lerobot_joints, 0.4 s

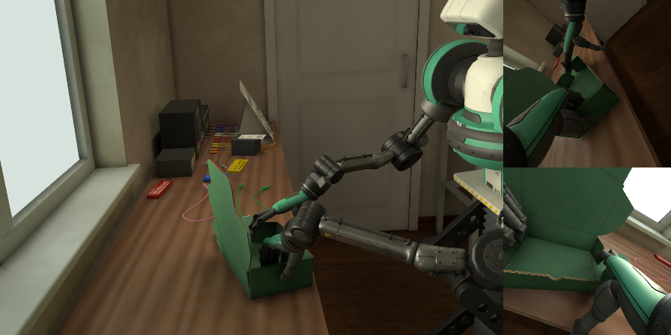R joints 23 34 -40 108 11 -61 56, 513 -110 797, 11 21 -97, 99 -7 10, 96, tips 15 -36 106, 20 130 107, 5 131 107, -12 131 104, -31 125 83. L joints 32 27 -30 89 65 -67 -58, 524 97 806, 18 -6 -98, -21 97 -9, 12, tips 14 -51 120, 21 -79 125, 4 -77 124, -13 -75 121, -27 -79 109. Torso joints 268. Base. Camera 572 1081 1371, 1 -96 -30, -100 0 -5
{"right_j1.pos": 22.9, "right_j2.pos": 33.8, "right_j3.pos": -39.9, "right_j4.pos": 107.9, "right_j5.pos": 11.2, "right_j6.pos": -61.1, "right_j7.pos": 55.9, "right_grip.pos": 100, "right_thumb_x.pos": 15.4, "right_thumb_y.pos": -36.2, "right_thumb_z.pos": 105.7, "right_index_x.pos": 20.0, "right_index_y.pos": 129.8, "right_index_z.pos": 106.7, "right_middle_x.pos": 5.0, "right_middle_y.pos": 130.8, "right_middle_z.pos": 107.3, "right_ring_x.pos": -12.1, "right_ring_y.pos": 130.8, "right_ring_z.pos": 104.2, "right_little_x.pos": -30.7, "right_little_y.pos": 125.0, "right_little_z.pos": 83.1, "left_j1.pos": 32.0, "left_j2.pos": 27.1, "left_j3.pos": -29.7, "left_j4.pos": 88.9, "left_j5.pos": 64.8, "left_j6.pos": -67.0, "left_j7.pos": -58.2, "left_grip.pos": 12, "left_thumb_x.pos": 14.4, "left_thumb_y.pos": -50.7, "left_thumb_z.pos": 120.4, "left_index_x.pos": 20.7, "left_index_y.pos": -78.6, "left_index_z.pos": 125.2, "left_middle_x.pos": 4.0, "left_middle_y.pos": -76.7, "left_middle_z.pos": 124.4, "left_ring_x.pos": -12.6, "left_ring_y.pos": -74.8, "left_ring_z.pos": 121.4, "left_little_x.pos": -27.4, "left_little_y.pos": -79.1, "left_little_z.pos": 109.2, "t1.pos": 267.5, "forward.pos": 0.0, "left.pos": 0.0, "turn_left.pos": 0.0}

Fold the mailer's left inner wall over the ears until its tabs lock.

{"right_j1.pos": 22.7, "right_j2.pos": 34.0, "right_j3.pos": -39.7, "right_j4.pos": 108.1, "right_j5.pos": 11.2, "right_j6.pos": -60.7, "right_j7.pos": 56.0, "right_grip.pos": 100, "right_thumb_x.pos": 15.3, "right_thumb_y.pos": -36.1, "right_thumb_z.pos": 105.8, "right_index_x.pos": 21.0, "right_index_y.pos": 129.7, "right_index_z.pos": 106.7, "right_middle_x.pos": 4.0, "right_middle_y.pos": 130.1, "right_middle_z.pos": 108.3, "right_ring_x.pos": -12.1, "right_ring_y.pos": 130.9, "right_ring_z.pos": 104.1, "right_little_x.pos": -30.2, "right_little_y.pos": 124.7, "right_little_z.pos": 84.1, "left_j1.pos": 31.2, "left_j2.pos": 27.4, "left_j3.pos": -29.0, "left_j4.pos": 88.8, "left_j5.pos": 65.8, "left_j6.pos": -66.2, "left_j7.pos": -59.4, "left_grip.pos": 0, "left_thumb_x.pos": 19.5, "left_thumb_y.pos": -75.8, "left_thumb_z.pos": 105.4, "left_index_x.pos": 20.7, "left_index_y.pos": -58.6, "left_index_z.pos": 121.2, "left_middle_x.pos": 3.9, "left_middle_y.pos": -65.8, "left_middle_z.pos": 121.4, "left_ring_x.pos": -12.6, "left_ring_y.pos": -74.4, "left_ring_z.pos": 121.1, "left_little_x.pos": -27.4, "left_little_y.pos": -77.1, "left_little_z.pos": 109.3, "t1.pos": 267.5, "forward.pos": -0.1, "left.pos": 0.0, "turn_left.pos": 0.0}
